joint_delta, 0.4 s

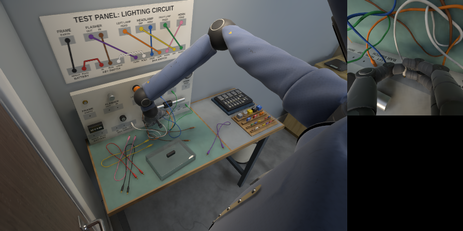R joints 94 21 -129 94 -69 -32 84, 864 -230 58, 45 -39 -80, 20 92 -34, 0, tips 0 -12 160, 15 3 161, -15 12 163. Torso joints 868. Base. Camera 110 247 912, 57 -47 -68, -62 -79 3

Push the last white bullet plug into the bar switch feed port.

R497484506478477490543501t500527478i500480485m500474482 B500500500
